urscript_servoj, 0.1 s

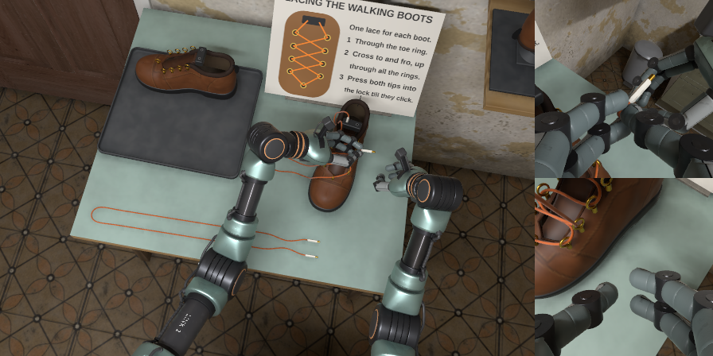R joints 60 -5 72 18 -105 56, 713 -110 896, 40 37 -84, 72 -69 3, 8, tips 0 -13 145, 12 12 146, -12 12 146. L joints 60 -9 71 43 -88 66, 713 -18 972, 39 -78 -48, -79 -56 27, 0, tips 0 6 146, 12 -5 148, -12 0 147. Torso joints 490. Base. Camera 150 20 2144, 35 11 -93, 31 -95 1
servoj([1.0500, -0.0898, 1.2531, 0.3192, -1.8270, 0.9784]) # right
rq_move(238) # right
set_thumb([0.000, -0.013, 0.145]) # right
set_index([0.012, 0.012, 0.146]) # right
set_middle([-0.012, 0.012, 0.146]) # right
servoj([1.0423, -0.1605, 1.2311, 0.7501, -1.5402, 1.1597]) # left
rq_move(255) # left
set_thumb([0.000, 0.006, 0.146]) # left
set_index([0.012, -0.005, 0.148]) # left
set_middle([-0.012, 0.000, 0.147]) # left
set_torso([0.490])
set_base([0.000, 0.000, 0.0000])

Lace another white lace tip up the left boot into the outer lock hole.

servoj([1.0520, -0.0902, 1.2509, 0.3150, -1.8281, 0.9709]) # right
set_index([0.012, 0.013, 0.146]) # right
set_middle([-0.012, 0.011, 0.146]) # right
servoj([0.9774, -0.1646, 1.3955, 0.8123, -1.4377, 1.2892]) # left
set_thumb([0.000, 0.000, 0.144]) # left
set_index([0.012, 0.001, 0.145]) # left
set_middle([-0.012, 0.002, 0.145]) # left
